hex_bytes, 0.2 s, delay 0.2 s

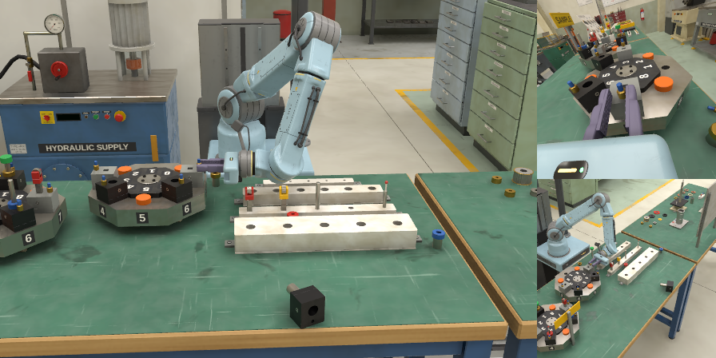R -159 541 1329, -100 -1 -2, -2 -1 100, 21. Base. Camera 655, 0 40 92, 100 0 0

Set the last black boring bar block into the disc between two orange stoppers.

90C7DD7F782C7CC86CB52800800800
